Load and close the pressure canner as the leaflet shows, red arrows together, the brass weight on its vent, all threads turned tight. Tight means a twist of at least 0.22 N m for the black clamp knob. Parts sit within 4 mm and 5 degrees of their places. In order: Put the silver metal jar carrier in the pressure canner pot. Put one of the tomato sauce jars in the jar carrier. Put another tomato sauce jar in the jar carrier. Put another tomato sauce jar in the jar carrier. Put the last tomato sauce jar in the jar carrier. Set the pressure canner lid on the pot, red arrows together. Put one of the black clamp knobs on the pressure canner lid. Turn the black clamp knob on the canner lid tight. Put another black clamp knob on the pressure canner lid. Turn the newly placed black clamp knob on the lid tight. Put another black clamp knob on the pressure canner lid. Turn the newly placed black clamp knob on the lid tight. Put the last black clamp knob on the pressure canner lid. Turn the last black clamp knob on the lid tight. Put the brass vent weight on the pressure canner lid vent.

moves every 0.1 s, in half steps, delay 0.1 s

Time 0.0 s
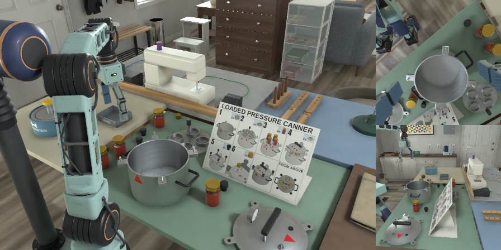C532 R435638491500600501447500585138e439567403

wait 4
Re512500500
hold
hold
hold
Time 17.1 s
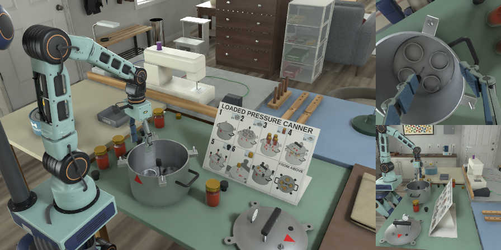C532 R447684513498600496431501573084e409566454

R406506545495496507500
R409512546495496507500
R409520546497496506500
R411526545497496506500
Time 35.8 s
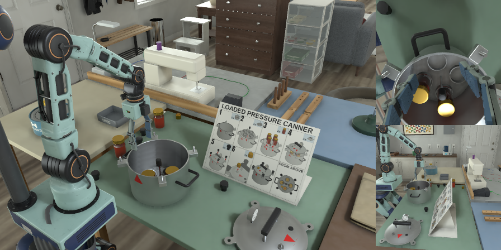C532 R447685519501600500552499585084e409566456

R421504579501496502500
R426512583501494502500
R428520583
R433528580501496502500
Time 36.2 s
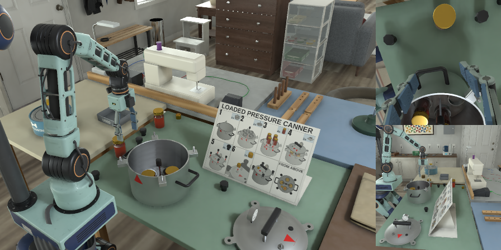C532 R430686537501600500549499587084e409567464

R437534578
R449536567503498501500
R460534554503498501500
R475528536
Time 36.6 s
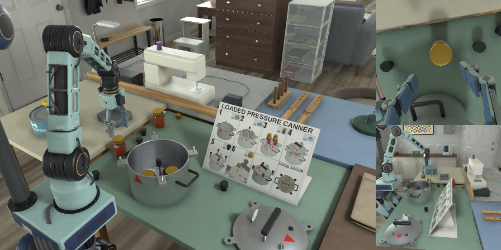C532 R417694552501600500548500588084e410572480

R487522521
R494512510
R499504503
hold
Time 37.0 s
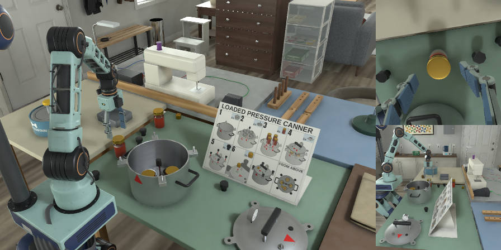C532 R415698557501600501547499588084e409575486

hold
R500512500
R500528500
R502546499
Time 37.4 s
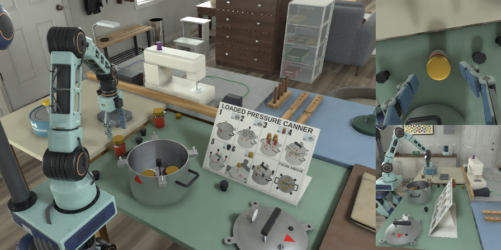C532 R415699557500600501547499588084e409575486

R502558499
R502556499
R500546500
R500534500
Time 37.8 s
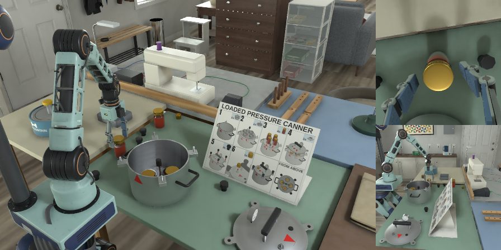C532 R415711556500600501547499588084e410579493

R500524500
hold
R500502500
R500500500500500500462
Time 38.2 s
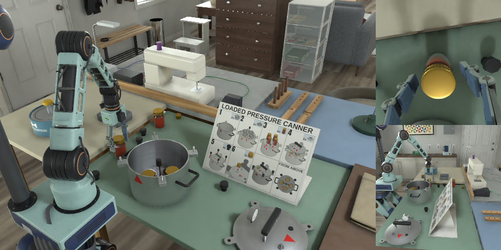C532 R415715557500600501547499588084e411581496

hold
hold
hold
hold
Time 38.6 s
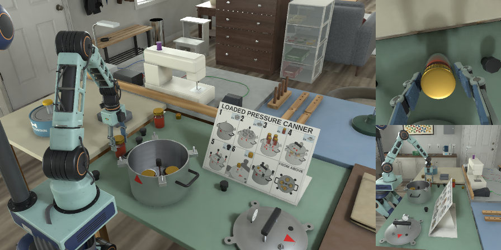C532 R415715557500600501547499588059e411581496

hold
hold
hold
R500480500
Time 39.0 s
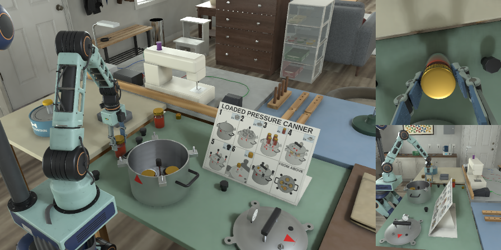C532 R415715556500600501547499588056e411581496

R502456496
R512426488
R521408476
R532402463
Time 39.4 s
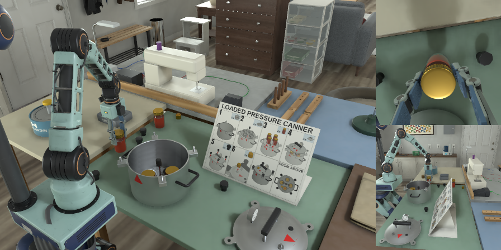C532 R417704555500600501547499588056e410577490

R541406455
R549412448
R553418444
R558424441498504501500
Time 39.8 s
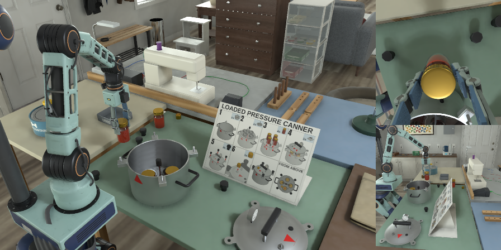C532 R426684545500600501547499588056e410569472

R560432437498506501500
R565440432500506500500
R564450428499508498500
R566474422499508498500
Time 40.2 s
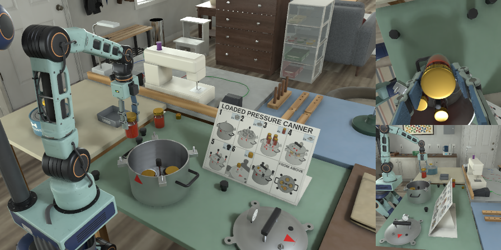C532 R439670530500600502551499586056e408566456

R561500423497508499500
R549538432498506501500
R533570453499506498500
R515594475499504498500
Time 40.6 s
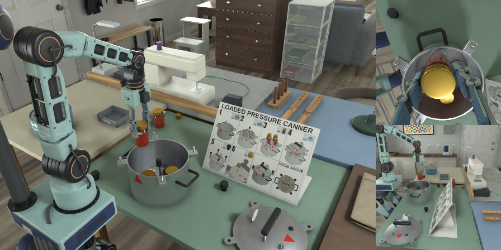C532 R451674515500600501555499583056e406565448

R504602491
R500594500
R501578502
R500554500
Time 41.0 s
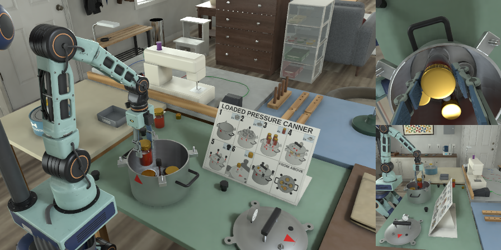C532 R452692512500600500556499583056e411566458

R499536498
R500516500
hold
hold
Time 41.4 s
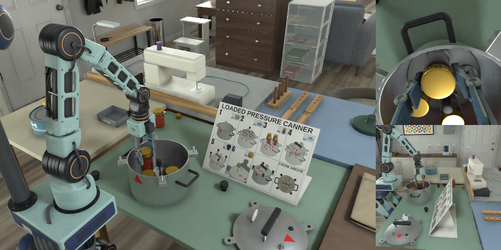C532 R452702512501600501556499583056e415568464

hold
hold
R500512500
R503528501
R502538499
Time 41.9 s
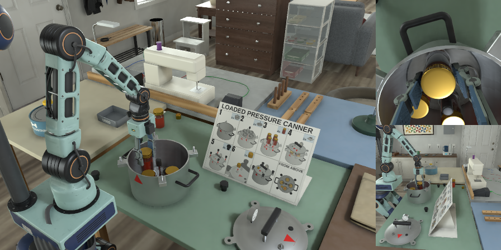C532 R452702513501600501556499583056e415568465

R500538500499500498500
R500532500
R500524500
R500512500
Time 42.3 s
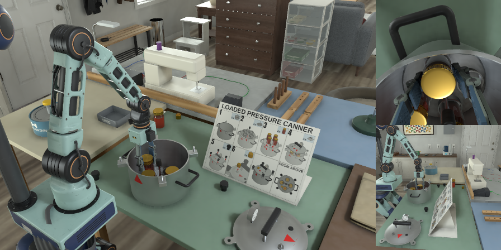C532 R452712513501600500556499583056e419570471

hold
hold
R500500500500500500515
hold
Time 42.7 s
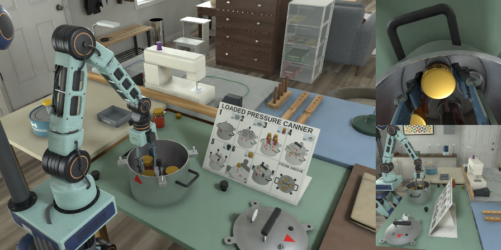C532 R452713513501600500556499583056e419571473

hold
hold
hold
hold
R500480500
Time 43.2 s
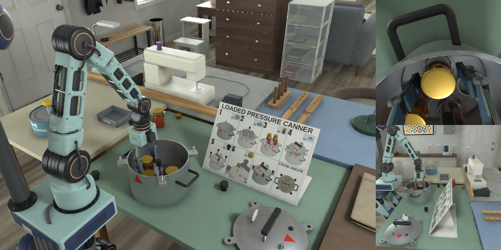C532 R452713513501600500556499583072e419571473

R500458500
R499430498500496500500
R502412499500490500512
R505398509499480498500
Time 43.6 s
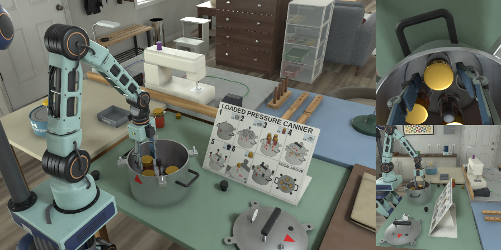C532 R452704512501600500555499583072e416568466

R507400519496470498500
R505412548496464498500
R504430574496460498500
R502450594498458497500
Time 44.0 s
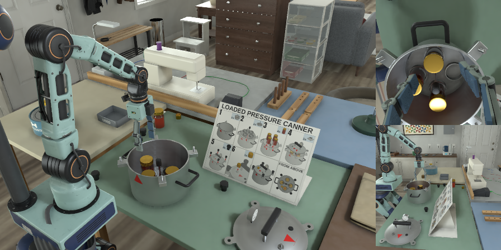C532 R454683517503600500538499592084e410566456

R498464600498456497500
R498476603500456496500
R499486602500456496500
R498494600501456495500
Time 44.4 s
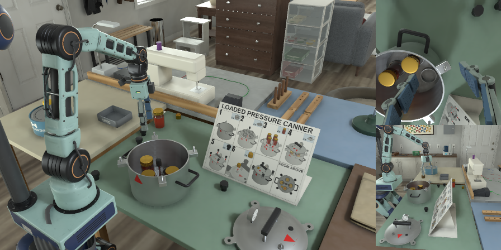C532 R454674538506600500506500600084e413568467

R497500599502458496500
R497506599502456496500
R499512598504456495500e526532561
R500516599504456495500
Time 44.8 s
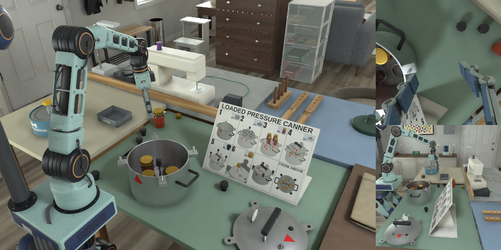C532 R453674560509600502474501596084e418574482

R502520598504458495500
R500526599504458495500
R501530601504456495500
R502538603505456497500
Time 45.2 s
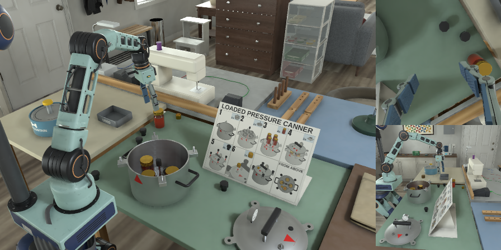C532 R453678582511599507444500583084e423583496

R504542602505458497500
R504548597505462497500
R504550590505464497500
R505548576505470497500
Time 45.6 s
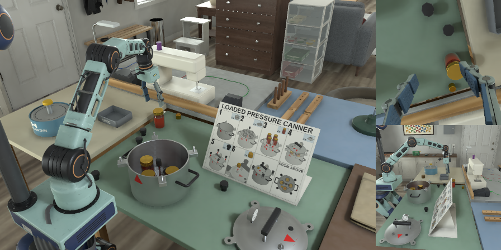C532 R454687603510599512421500562084e428599512

R505544560505478497500
R504536542503488498500
R503526526
R503512512
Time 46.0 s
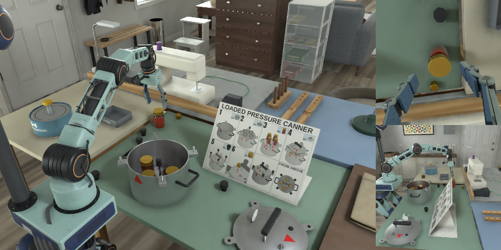C532 R455696617509599515412501547084e430614521

R499504503503500501500
hold
hold
R501512502
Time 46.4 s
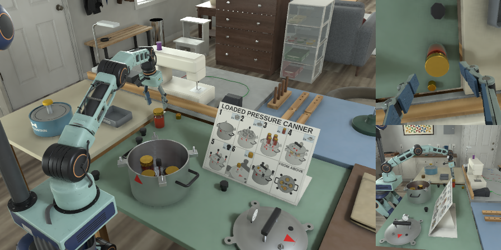C532 R455698618509598516412500547084e430616522

R503528501
R504546500
R505556501
R503554501
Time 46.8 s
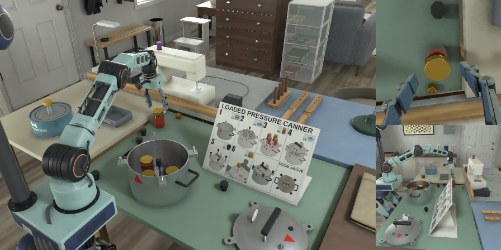C532 R456703618509598516412500547084e430618523

R500546500
R500532500
R500524500
R500512500
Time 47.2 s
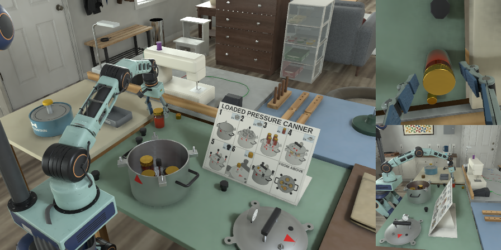C532 R456713618508598516412500547084e431621524

hold
hold
R500500500500500500462
hold
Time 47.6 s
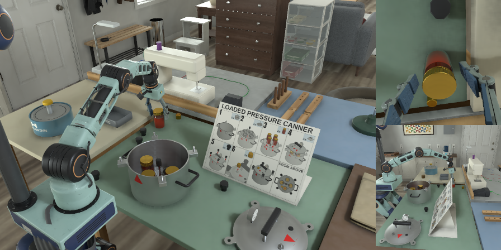C532 R456715618509598516412500547084e431622525

hold
hold
hold
hold
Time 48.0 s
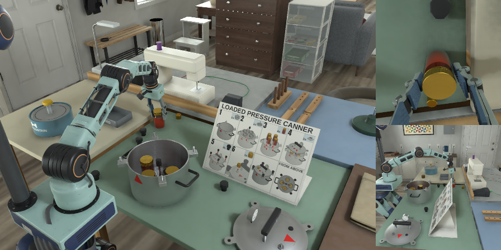C532 R456715618508598516412500547060e431622525

hold
hold
R501484497
R503468489
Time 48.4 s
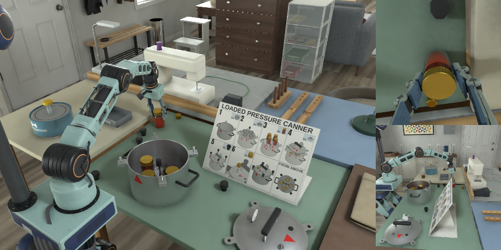C532 R456715618508598516412500547057e431622525

R509448467
R512438442
R517432425500502500500
R515432419498504501500
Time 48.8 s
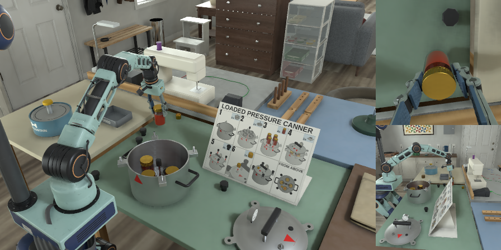C532 R458704609509598517412500547057e432610518

R516434417
R515434415498502501500
R515436415498504501500
R514438413
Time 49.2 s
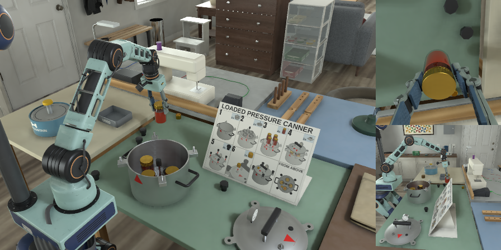C532 R461690591509598517413500549057e432592503

R514442413498502501500
R516442412498504501500
R518444411
R515448410498504501500
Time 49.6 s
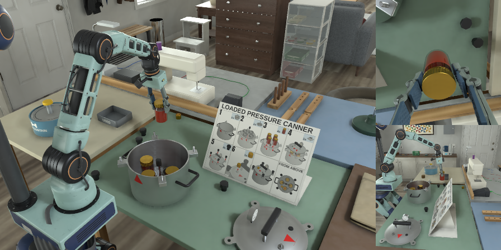C532 R464678572509598516414499552057e429579486

R516450408
R516452405499504498500
R517460402
R519468401498502501500
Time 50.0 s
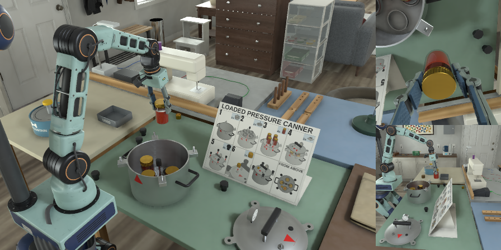C532 R468668552510598516416500554057e422570470

R519480398498502501500
R519494401498504501500
R520516403
R519538410498502501500
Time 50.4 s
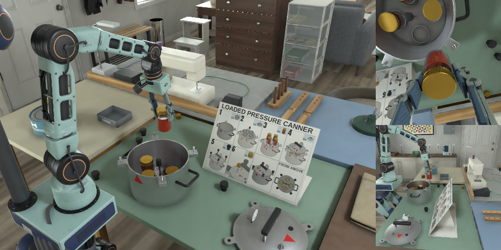C532 R472665530510598516417500555057e413566456

R516564433
R513582458499502498500
R505596481
R502596492
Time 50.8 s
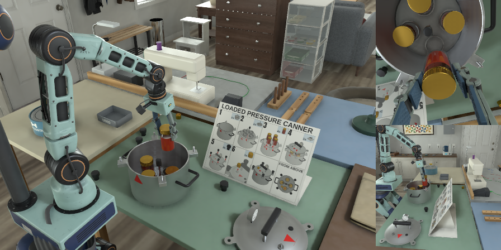C532 R475681517511598515417500556057e412566454

R500582500
R500568500
R500548500
R499534498
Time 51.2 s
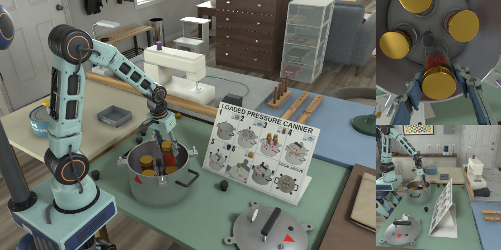C532 R475698516511598515417500556057e421568461

R500514500
R500502500
hold
hold
R500512500
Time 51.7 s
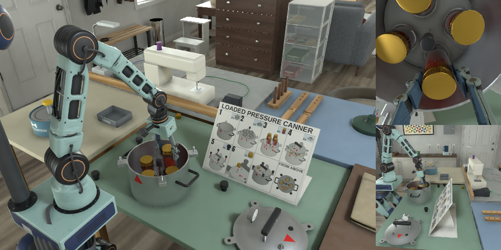C532 R475702516511598515417500556057e424569463

R500528500
R500538500
R500538500
R500532500
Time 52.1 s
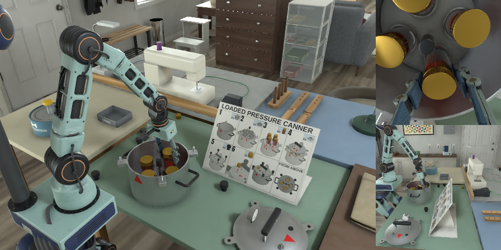C532 R475707517511598515417500556057e427571466

R500522500
R500510500
hold
hold
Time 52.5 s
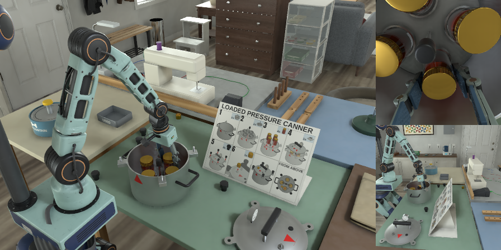C532 R475712517511598515417500556057e431573469

R500502500498500501515
hold
hold
hold
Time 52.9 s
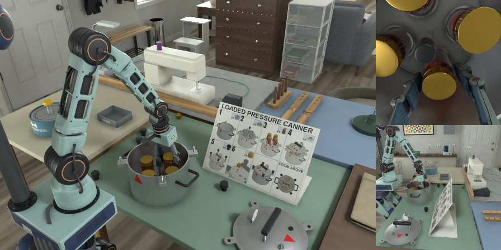C532 R475713517510598514417500556069e431573469

hold
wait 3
R500480500
R500458500
R500434500
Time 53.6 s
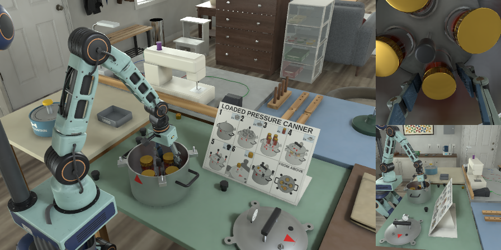C532 R475711517510598514417500556072e430572468

R504416495500500500478
R516410479498500501500
R532414463
R552434446498500504500
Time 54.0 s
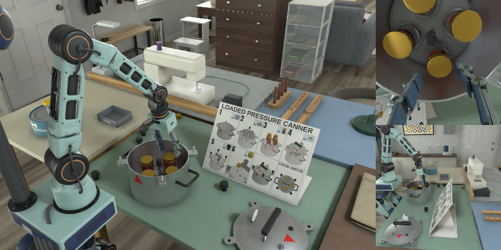C532 R476694515511598514417501556062e420568460

R569458436496500505500
R582480431
R582496431497500502500
R582504431495500503500
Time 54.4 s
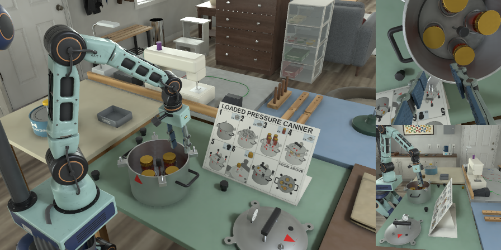C532 R490684502508599512417500556050e420567455

R585510432494500501500e558514501
R584512433496500500500
R581514429496502500500
R581516432496502500500
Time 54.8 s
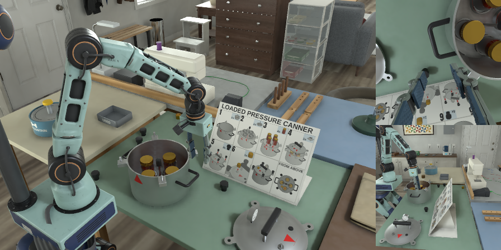C532 R508685487506599509417500556050e433570456

R581518432495500503500
R581518429
R580518430496500500500
R578518431496500500500
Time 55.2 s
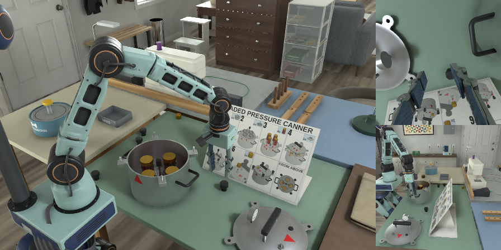C532 R526689471504600506417499556050e447577455

R580520430496500500500
R580522428496500500500
R577522430496500500500
R576522432496500500500
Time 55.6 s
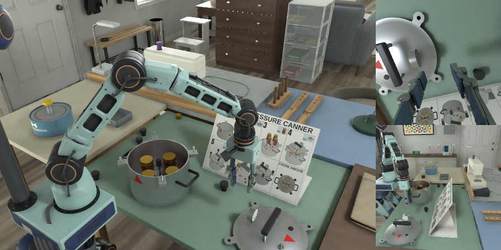C532 R543693456502600503417500556050e462587451

R573522434
R563520442497500499500
R551518452498500501500
R536516467
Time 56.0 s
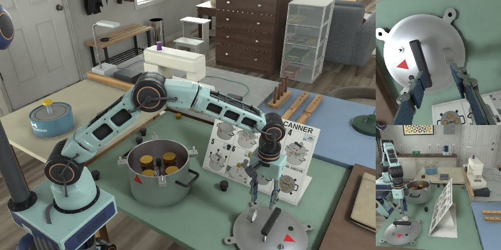C532 R558698441501600501417500556050e475600446

R522514478
R511506491
R503502498
hold
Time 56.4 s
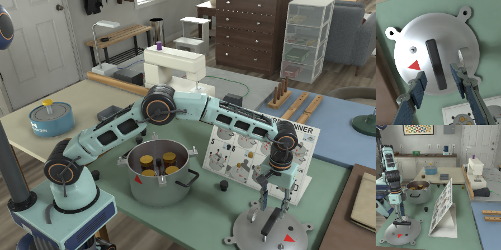C532 R564701436500600501417499556050e480607444

hold
R500512500
R501528497
R500546496
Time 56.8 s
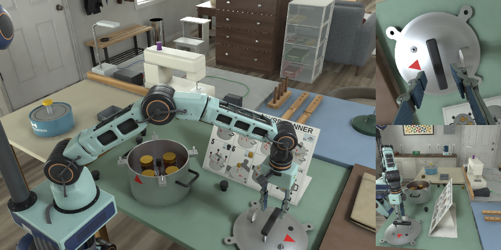C532 R564702436501600501417500556050e480607444

R500554496499502498500
R501554497
R500544500
R500534500
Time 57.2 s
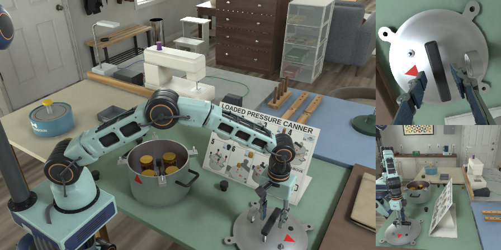C532 R564712435501600500418501557050e482610443

R500524500
hold
hold
R500500500
